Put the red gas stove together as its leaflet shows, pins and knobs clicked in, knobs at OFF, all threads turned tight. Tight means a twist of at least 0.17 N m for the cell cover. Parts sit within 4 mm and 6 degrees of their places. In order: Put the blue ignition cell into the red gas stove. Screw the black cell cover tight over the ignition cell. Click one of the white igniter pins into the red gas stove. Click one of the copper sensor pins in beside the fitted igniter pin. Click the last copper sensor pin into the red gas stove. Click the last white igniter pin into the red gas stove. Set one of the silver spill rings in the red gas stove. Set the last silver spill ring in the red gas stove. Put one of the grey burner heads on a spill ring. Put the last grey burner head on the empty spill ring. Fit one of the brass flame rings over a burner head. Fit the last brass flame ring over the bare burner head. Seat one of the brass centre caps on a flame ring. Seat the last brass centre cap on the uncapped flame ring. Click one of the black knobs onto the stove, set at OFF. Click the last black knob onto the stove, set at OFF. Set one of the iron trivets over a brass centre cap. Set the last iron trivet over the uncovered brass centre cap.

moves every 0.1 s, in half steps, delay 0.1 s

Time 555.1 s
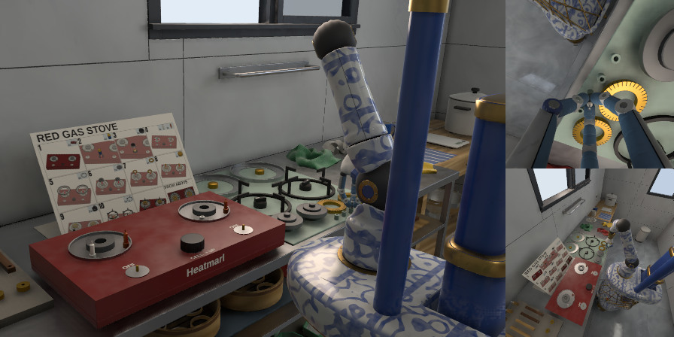C519 R577639587498600499427500568004t500490647i508505647m491505647e548523534

R500480500
R489468494
R469460483t500508496
R446460469
R423466457e497472423
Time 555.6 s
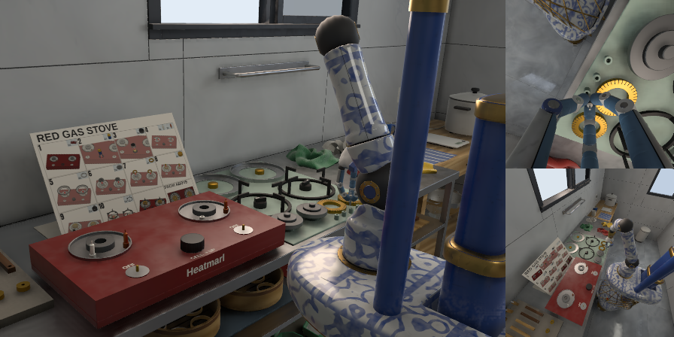C519 R573631584499600499427500568004t500491646i508504646m491505647e549518524

R410472451500502500500e502476422
R405478448e511478427
R407482445e519482436
R407484445t500509495i489494493e523484445
R405484446e523488455
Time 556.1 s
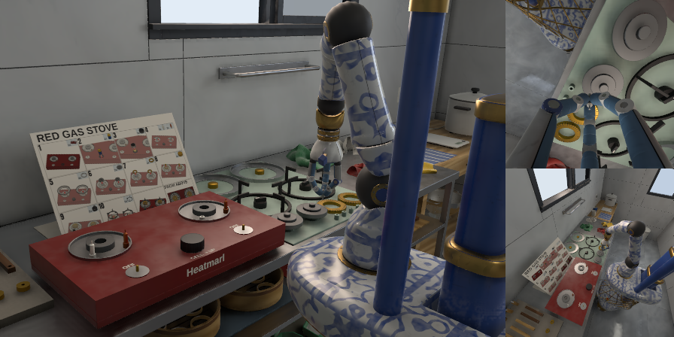C519 R549625570500600499428500569004t500490646i508504646m491505647e552512505

R405484444e520492464
R405484444e513494469
R407484445e501498473
R407484445e491502473
R405484444e481506471
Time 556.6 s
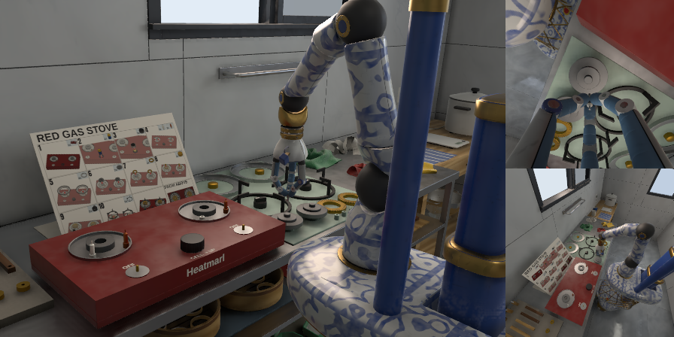C519 R524621555501600499428501569004t500491646i508504646m491505647e554511496

R407484445i489495494m512492492e472508468
R407484447
R405484446
R405486446498500500500
R405488446
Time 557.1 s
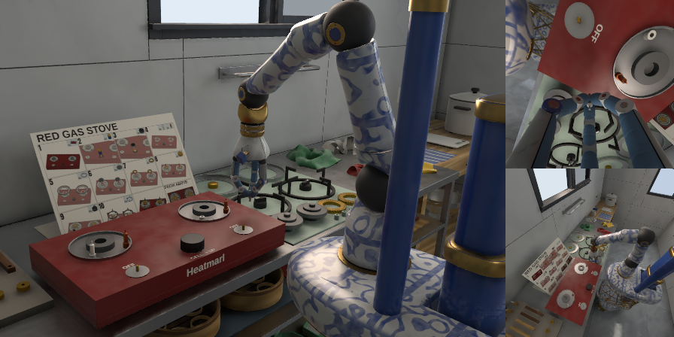C519 R499616540501600499428501569004t500491646i508504646m490505646e544515487

R403494446e449528464
R414502450e450530468
R428514460e455528477
R453522476e465522486
R478526490
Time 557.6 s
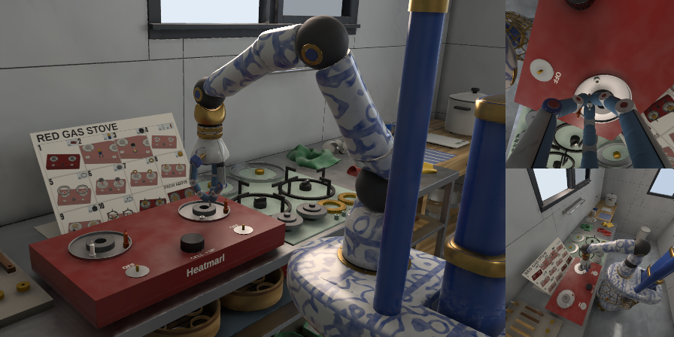C519 R477617527502600499428502569004t500491646i508504646m490505646e532522479

R493520497t500507496i491496495m511493493
Rt500506497i493497497m509494495
hold
hold
R500500500500500502500m510494494
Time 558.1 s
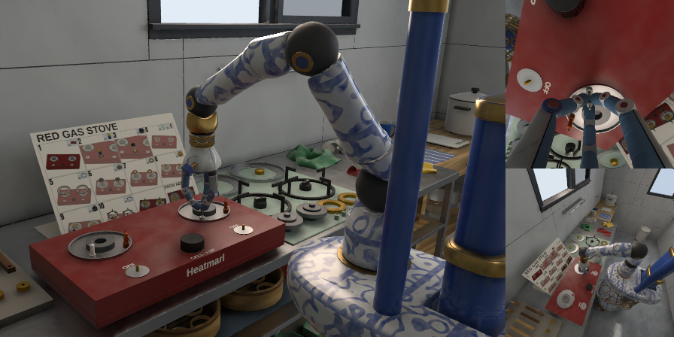C519 R475620526501600499428502569004t500490646i508505646m490505647e530523479

R500502498503500504500
R501506496
R502510498
R500510500
R500510500
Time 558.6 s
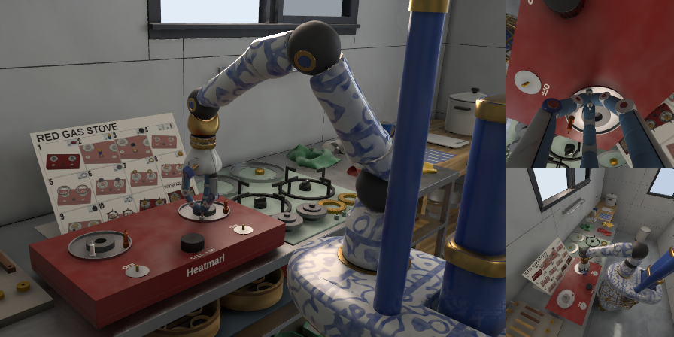C519 R475622526500600500428500569004t500490646i508504646m490505646e531523478

R500510500t499507496i491496495m511493493
R500510502t499508496i490496495m512492493
R500500500t499509495i489495494m513492492
hold
hold
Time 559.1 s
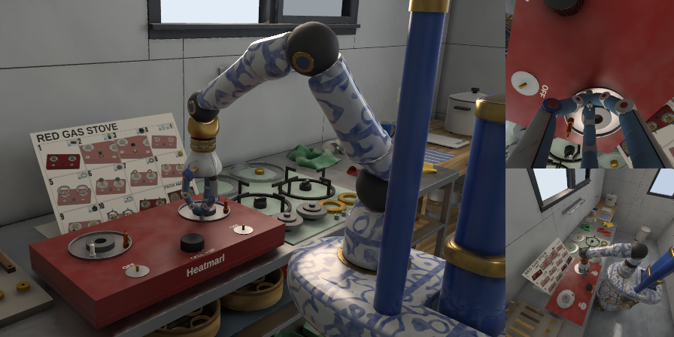C519 R475623526500600500428500569004t500490646i508504646m490505646e530523478

hold
hold
hold
R500500502t499510495i488494493m515491490
Rt499516491i481490487m521487484
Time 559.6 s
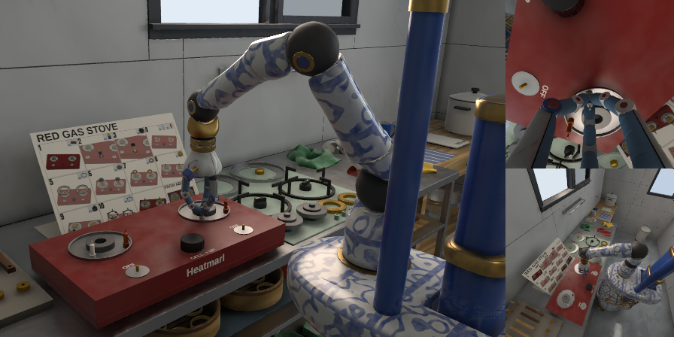C519 R475623526500600500428500569004t500491646i508504646m490505646e530523479

R500504500t499518490i478489485m524485482
R500508500m524485482
R500512500t499519489i477488484m525485480
R500518500t499521487i474486481m528483477
R500520500t499523484i472485477m531482473
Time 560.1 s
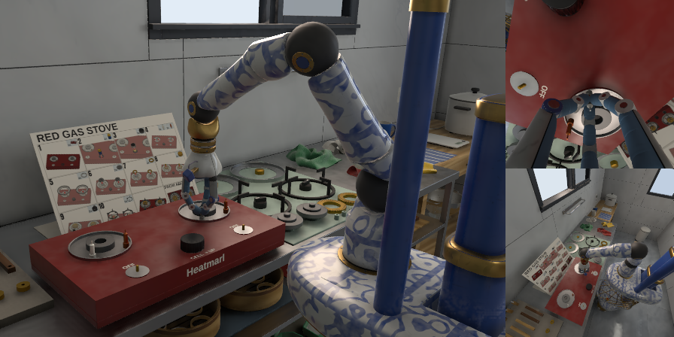C519 R475624526499600500428500569002t500491645i507504646m491505646e529524479

R500518500t499524483i471484475m532481471
R500522502t499524484i471484476m532481472
R500522502i470483473m531483474
R500522502
hold
